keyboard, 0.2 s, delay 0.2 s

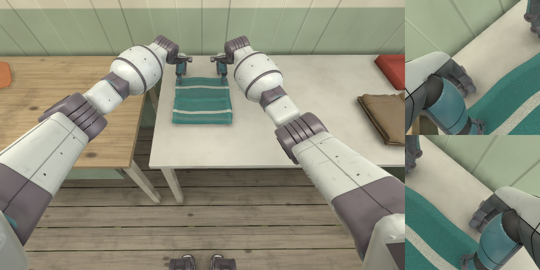R 103 676 792, 1 100 -3, -14 4 99, 55, tips 21 20 153, 30 96 155, 6 96 154. L -113 678 794, -1 100 -3, -14 -3 -99, 56, tips 21 -20 153, 30 -96 155, 6 -96 154. Base. Head 0 58. Camera 706, 0 85 53, 100 0 0

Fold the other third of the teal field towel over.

R> f4 L> f4
